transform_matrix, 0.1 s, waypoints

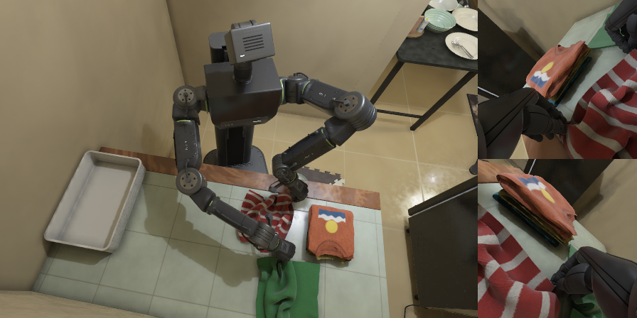R 619 68 875, 1 1 -100, 48 88 1, 0, tips 6 44 102, 17 35 103, 2 49 108, -11 38 102, -23 40 92. L 440 152 910, -1 -1 -100, -63 -78 1, 0, tips 13 -35 106, 19 -46 107, 3 -39 105, -11 -38 103, -24 -40 91. Base. Camera 738 -148 1909, -45 10 -89, 17 99 2
right matrix: -0.878 0.479 0.008 0.619 0.479 0.878 0.012 0.068 -0.001 0.015 -1.000 0.875; gripper: 0.000; thumb: 0.006 0.044 0.102; index: 0.017 0.035 0.103; middle: 0.002 0.049 0.108; ring: -0.011 0.038 0.102; little: -0.023 0.040 0.092
left matrix: 0.780 -0.626 -0.005 0.440 -0.626 -0.780 -0.010 0.152 0.002 0.011 -1.000 0.910; gripper: 0.000; thumb: 0.013 -0.035 0.106; index: 0.019 -0.046 0.107; middle: 0.003 -0.039 0.105; ring: -0.011 -0.038 0.103; little: -0.024 -0.040 0.091
base: 0.000 0.000 0.000

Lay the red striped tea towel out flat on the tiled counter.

right matrix: -0.878 0.479 0.005 0.619 0.479 0.878 0.010 0.067 0.001 0.011 -1.000 0.875; thumb: 0.018 0.075 0.083; index: 0.015 0.021 0.094; middle: 0.004 0.031 0.099; ring: -0.011 0.039 0.102
left matrix: 0.780 -0.626 -0.006 0.441 -0.626 -0.780 -0.010 0.152 0.001 0.012 -1.000 0.909; thumb: 0.018 -0.077 0.081; index: 0.015 -0.019 0.093; middle: 0.005 -0.031 0.099; ring: -0.011 -0.038 0.102; little: -0.023 -0.040 0.091
base: 0.001 0.000 0.000
